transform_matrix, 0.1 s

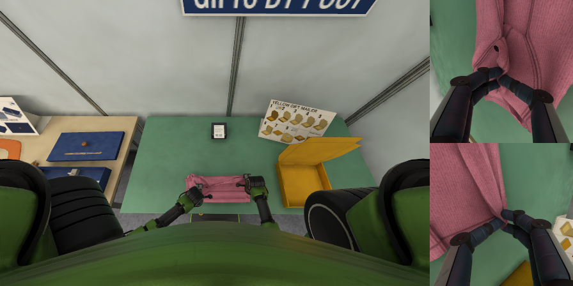R 337 -209 30, 61 0 -79, 79 -1 61, 0, tips 0 -5 142, 12 8 145, -12 6 144. L 273 98 34, 61 0 -79, -79 1 -61, 0, tips 0 5 141, 12 -7 144, -12 -8 145. Base. Head 0 62. Camera 95 0 993, 47 0 -88, 0 -100 0
right matrix: 0.012 0.792 0.611 0.337 1.000 -0.011 -0.005 -0.209 0.003 0.611 -0.792 0.030; gripper: 0.000; thumb: 0.000 -0.005 0.142; index: 0.012 0.008 0.145; middle: -0.012 0.006 0.144
left matrix: -0.009 -0.792 0.611 0.273 -1.000 0.008 -0.004 0.098 -0.002 -0.611 -0.792 0.034; gripper: 0.000; thumb: 0.000 0.005 0.141; index: 0.012 -0.007 0.144; middle: -0.012 -0.008 0.145
base: 0.000 0.000 0.000
head: -0.001 1.081

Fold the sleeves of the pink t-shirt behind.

right matrix: 0.012 0.789 0.614 0.337 1.000 -0.011 -0.005 -0.209 0.003 0.614 -0.790 0.029; thumb: 0.000 0.010 0.133; index: 0.012 -0.008 0.137; middle: -0.012 -0.008 0.138
left matrix: -0.009 -0.790 0.614 0.270 -1.000 0.009 -0.003 0.098 -0.003 -0.614 -0.790 0.032; thumb: 0.000 -0.009 0.133; index: 0.012 0.006 0.138; middle: -0.012 0.006 0.138
